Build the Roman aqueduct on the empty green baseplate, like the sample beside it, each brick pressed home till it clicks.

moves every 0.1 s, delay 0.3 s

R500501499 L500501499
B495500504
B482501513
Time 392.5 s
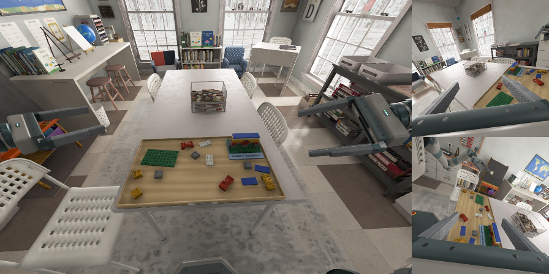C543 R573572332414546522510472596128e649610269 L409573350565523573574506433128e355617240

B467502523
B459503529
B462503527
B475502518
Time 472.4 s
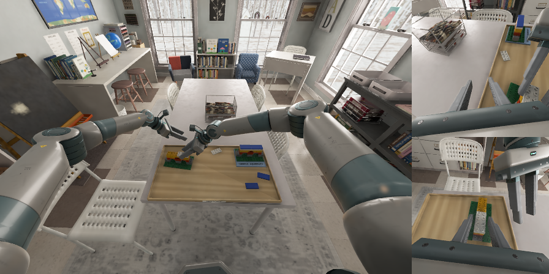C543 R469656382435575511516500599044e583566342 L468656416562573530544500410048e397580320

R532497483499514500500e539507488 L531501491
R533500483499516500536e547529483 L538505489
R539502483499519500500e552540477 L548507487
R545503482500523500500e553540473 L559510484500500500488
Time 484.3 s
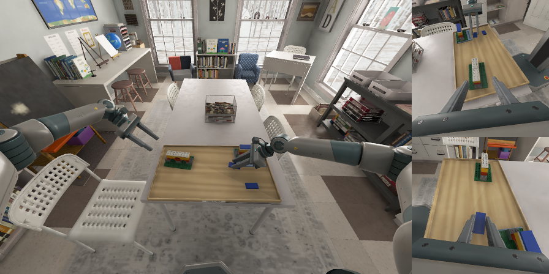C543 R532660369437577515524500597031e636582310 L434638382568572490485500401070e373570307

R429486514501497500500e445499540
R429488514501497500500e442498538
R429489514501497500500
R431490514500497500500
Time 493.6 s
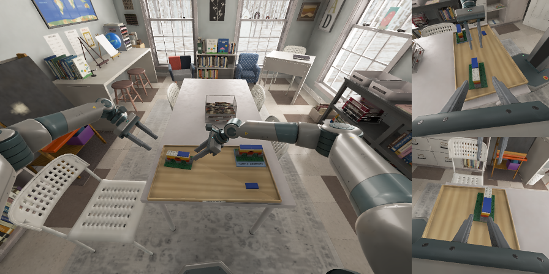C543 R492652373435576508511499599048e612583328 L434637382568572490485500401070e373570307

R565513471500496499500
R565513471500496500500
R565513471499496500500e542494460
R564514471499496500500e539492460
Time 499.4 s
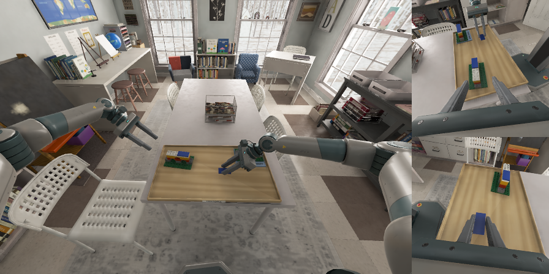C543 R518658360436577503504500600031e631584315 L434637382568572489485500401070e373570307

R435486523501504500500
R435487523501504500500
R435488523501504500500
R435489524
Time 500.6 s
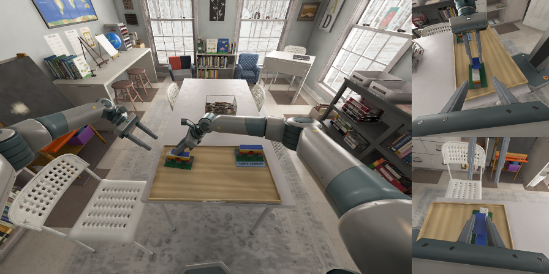C543 R457649382437577509514500599031e576583340 L434638382568572489485500401070e373570307

R496511502
R500507500
hold
hold
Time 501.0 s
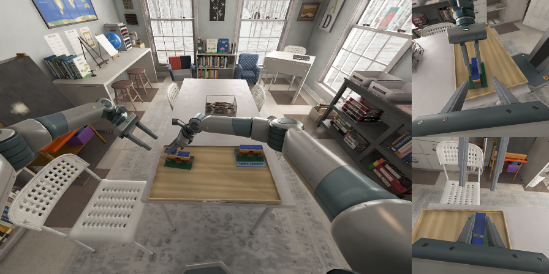C543 R451653385437577510515500599031e568586340 L434638382568572490485500401070e373570307

hold
hold
hold
R502500499
R503500499
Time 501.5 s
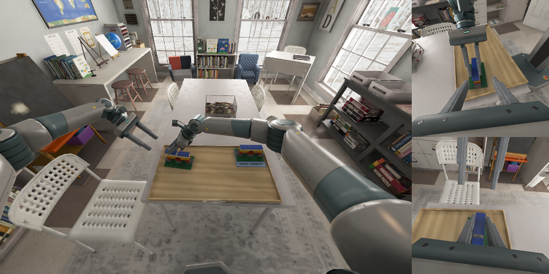C543 R450654385437577510515500599031e568586340 L434638382568572490485500401070e373570307

hold
hold
hold
hold
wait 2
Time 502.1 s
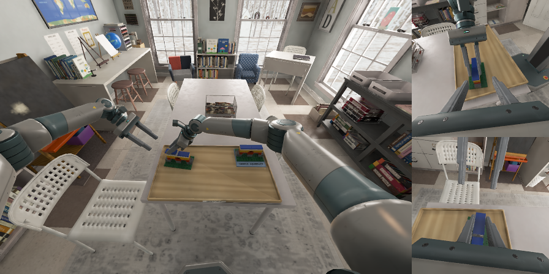C543 R451654385437577510515500599031e568586340 L434638382568572489485500401070e373570307

hold
R503500498
R506501498500499500500
R506502498
R505503499
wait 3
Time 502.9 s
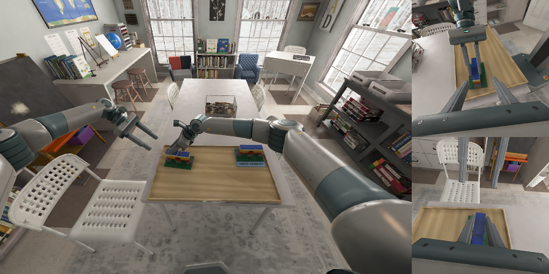C543 R452654385437577509514500599031e569586340 L434638382568572489485500401070e373570307

R501501498
R501504498
R501508498
R501513499
R502516499
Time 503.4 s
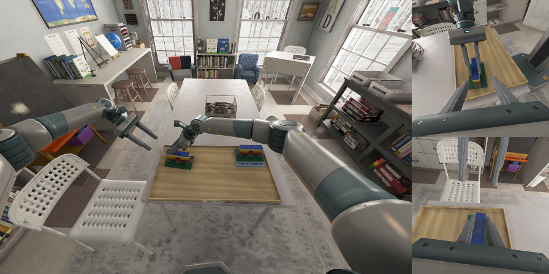C543 R452655385437577509514500599031e569586340 L434638382568572489485500401070e373570307

hold
R502513499
R502510499
R501506499
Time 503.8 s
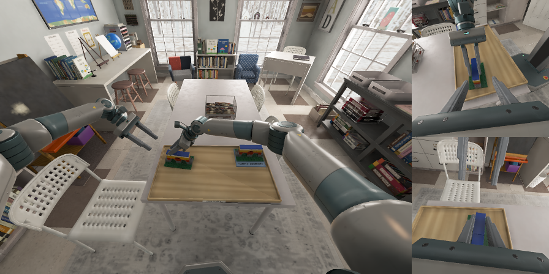C543 R452656386436576510514499599031e569588341 L434637383568572490485500401070e373571308

R501505499
hold
hold
R501504499500500499511
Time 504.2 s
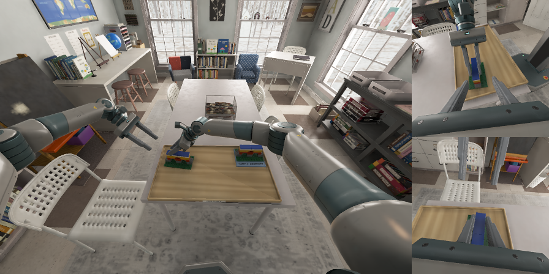C543 R452656385436576509514500599031e569588340 L434638382568572489485500401070e373571308

hold
hold
R501500498
R502495498
R503488498
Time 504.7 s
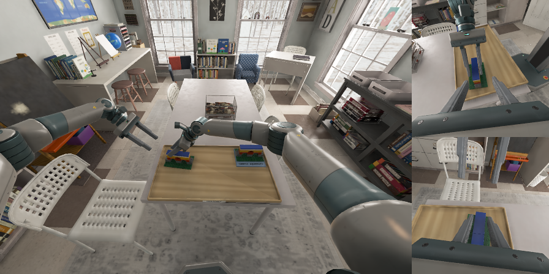C543 R452657385437577509514500599042e569588340 L434638382568572489485500401070e373570307

R503485499
hold
hold
hold
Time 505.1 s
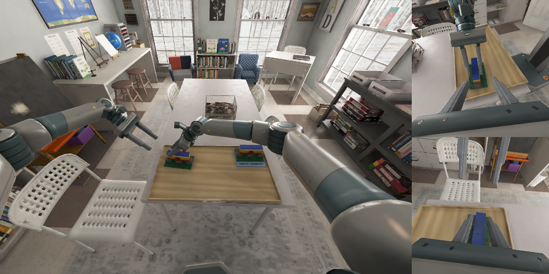C543 R452655385437577509514500599042e570587340 L434637382568572490485500401070e373570307

hold
R500500499500500500471
hold
hold
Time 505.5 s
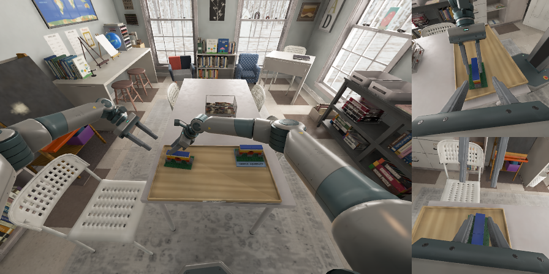C543 R453653385437577509514500599042e570586340 L434638382568572489485500401070e373570307

hold
R501502499
R501506499
R501512498
R501518498
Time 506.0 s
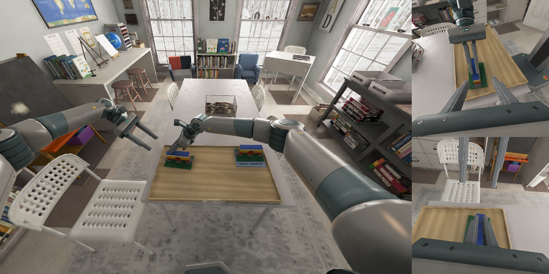C543 R453653385437577509514500599013e570586340 L434638382568572489485500401070e373570307

R501522499
R502527499500500500500
R502530499
R502529499
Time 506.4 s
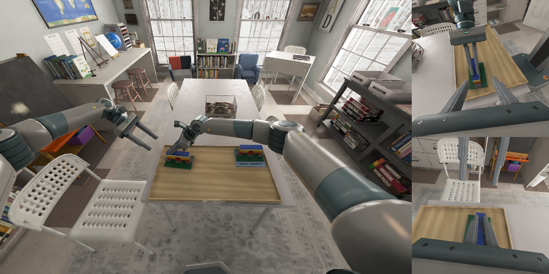C543 R452655385436577509514500599013e569588340 L434637382568572490485500401070e373570307

R502524499
R502517499
R502510499
R502505499
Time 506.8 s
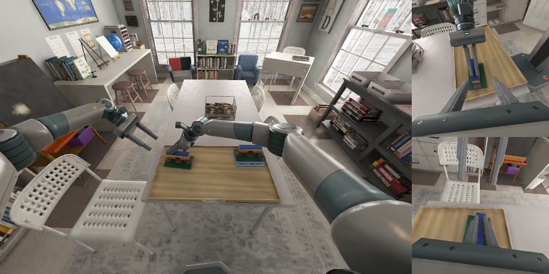C543 R452656387434575510514499599013e569590341 L434637383568572490485500401070e373571309

R502503499
R502502499
hold
hold
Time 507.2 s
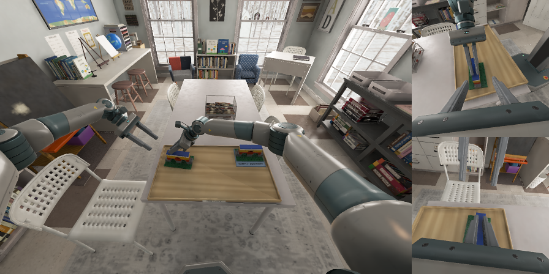C543 R452655386435576509514500599013e570589340 L434638383568572489485500401070e374571308

hold
hold
R502500499
R502498499
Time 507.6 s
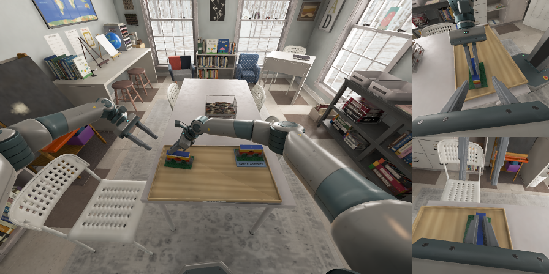C543 R452655385436577509514500599013e570588340 L434637382568572490485500401070e373570307

R502495499
R501491499
R503486499
R507482499
R519478500
R530476501500500500540
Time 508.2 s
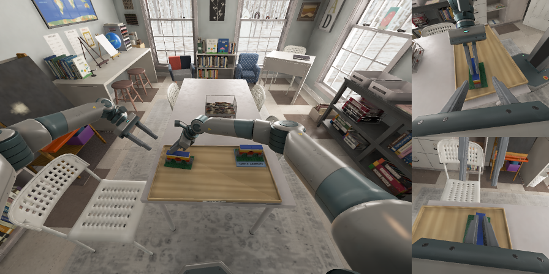C543 R453654385437577509514500599013e570586340 L434638382568572489485500401070e373570307

R540475503500500500540
R544476503500500500540
R541479503500499500535e533485497
R536483501
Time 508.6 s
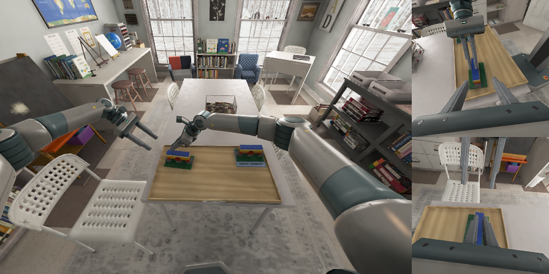C543 R459647385437577509514500599030e578582340 L434638382568572490485500401070e373570307

R527486501
R521490501
R512494500
hold
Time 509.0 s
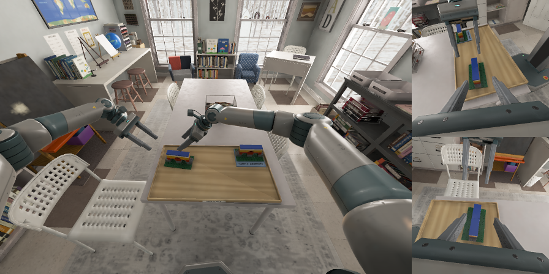C543 R471640387437577509514499599080e589577339 L434637382568572489485500401070e373570307

R503499499
hold
hold
hold
